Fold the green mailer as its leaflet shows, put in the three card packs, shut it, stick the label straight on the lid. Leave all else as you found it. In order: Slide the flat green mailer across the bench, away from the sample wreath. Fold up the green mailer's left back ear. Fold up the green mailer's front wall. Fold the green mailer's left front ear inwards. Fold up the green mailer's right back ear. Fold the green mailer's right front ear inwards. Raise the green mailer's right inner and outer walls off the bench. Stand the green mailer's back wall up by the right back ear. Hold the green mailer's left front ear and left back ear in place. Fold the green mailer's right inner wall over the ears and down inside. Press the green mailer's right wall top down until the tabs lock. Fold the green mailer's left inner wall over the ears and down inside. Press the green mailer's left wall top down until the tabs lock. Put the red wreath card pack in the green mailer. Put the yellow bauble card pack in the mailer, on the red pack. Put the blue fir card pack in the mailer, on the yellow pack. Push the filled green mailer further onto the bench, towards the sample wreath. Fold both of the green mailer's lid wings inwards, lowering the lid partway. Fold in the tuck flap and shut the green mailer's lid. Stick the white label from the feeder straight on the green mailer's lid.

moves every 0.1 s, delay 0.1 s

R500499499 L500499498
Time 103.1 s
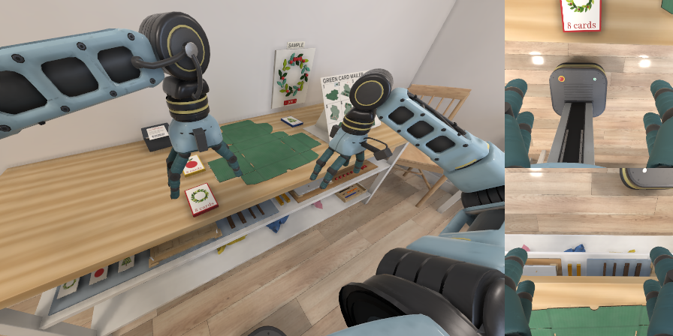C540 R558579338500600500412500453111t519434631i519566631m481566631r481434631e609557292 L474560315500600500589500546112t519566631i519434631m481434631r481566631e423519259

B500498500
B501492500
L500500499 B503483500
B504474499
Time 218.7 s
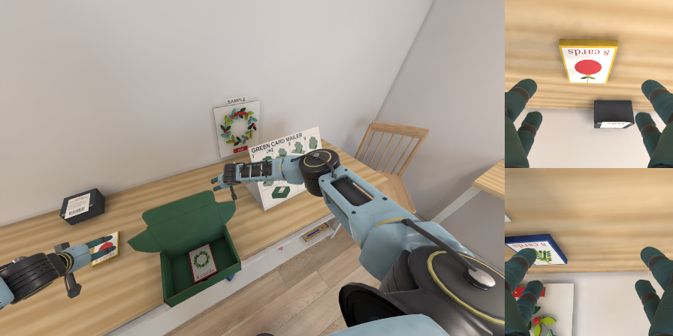C540 R467643394474577559409500459097t518443631i519557631m481557631r481443631e542568326 L367640311468577555414500449098t519557631i519443631m481443631r481557631e376558215

hold
hold
L496508507
L492517515
L488524521
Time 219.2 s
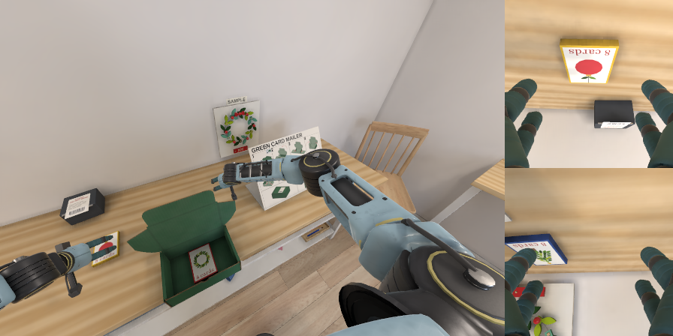C540 R467643394474576559409500459097t518443631i519557631m481557631r481443631e542568326 L367641312468577555414500449098t519557631i519443631m481443631r481557631e377559217

L487526524
L486529526
L485531527
L487527524
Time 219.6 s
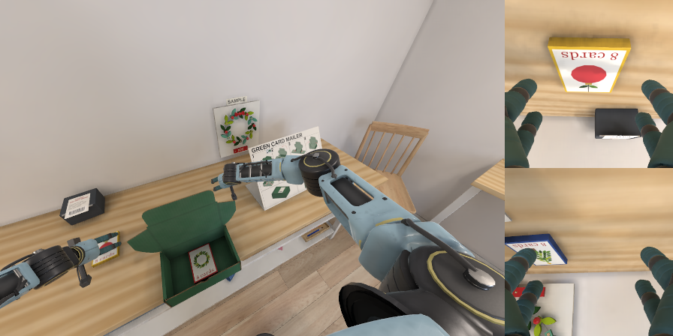C540 R467643394474577559409500459097t518443631i519557631m481557631r481443631e542568326 L362650321468577555414500449098t519557631i519443631m481443631r481557631e380564227

L490520518
L495510510
hold
hold
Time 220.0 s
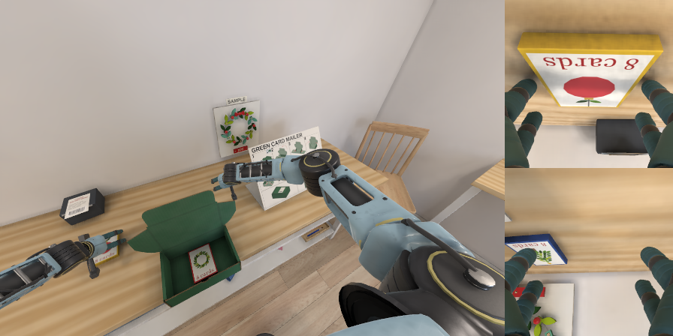C540 R467643394474577559409500459097t518443631i519557631m481557631r481443631e542568326 L358659328468577555414501449098t519557631i519443631m481443631r481557631e385570236

L501500499500501500500t500493500i500506500m500506500r500494500
Lt500487500i500512500m500512500r500488500
Lt500487500i500512500
Lt500487500i500512500m500511500r500489500
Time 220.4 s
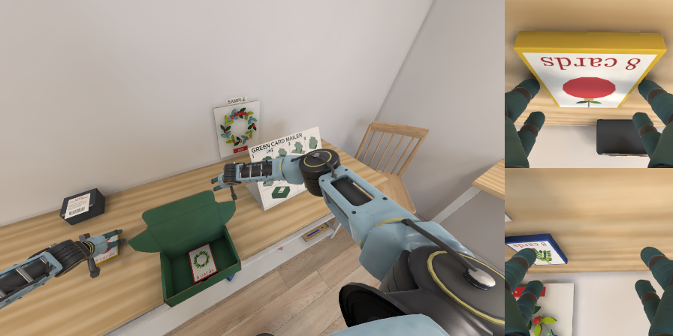C540 R467643394474576559409500459097t518443631i519557631m481557631r481443631e542568326 L357659328468577556413500450088t518552631i519448631m481448631r481552631e385570237

L501500499t500487500i500512500m500511500r500489500
Lt500500501i500499500m500511500r500489500
Lt500497500i500504500m500501500r500499500
Lt500493500i500512500m500505500r500495500
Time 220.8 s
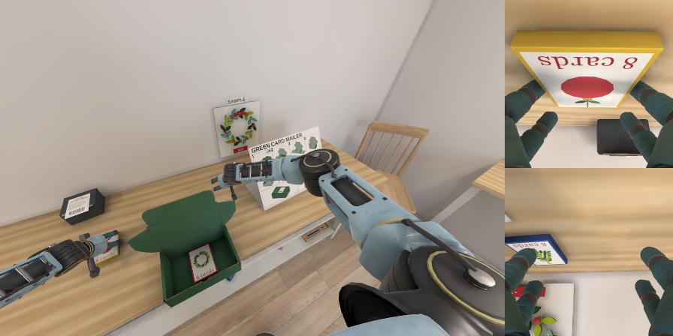C540 R467643394474576559409500459097t518443631i519557631m481557631r481443631e542568326 L357659328468577556413500450076t518544631i519452631m481461631r481539631e385570237

Lt500488500i500520500m500510499r500490499
Lt500487499i500521499m500513498r500487498
L501499499t500484499i500523499m500513498r500487498
L501494499
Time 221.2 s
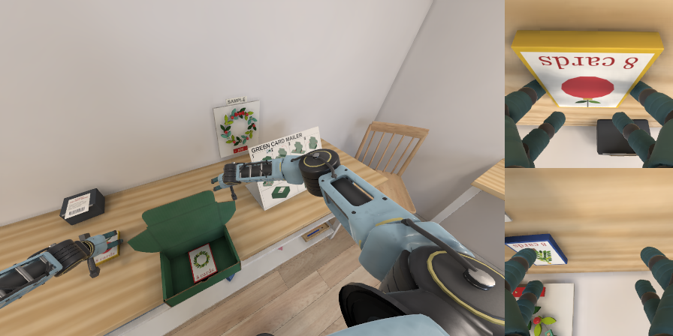C540 R467643394474576559409500459097t518443631i519557631m481557631r481443631e542568326 L357659328468577556413500450074t518544631i519454631m481472630r481529630e385570237

L502487499m500504499
L501475499r500499500
L501467498
L501473498
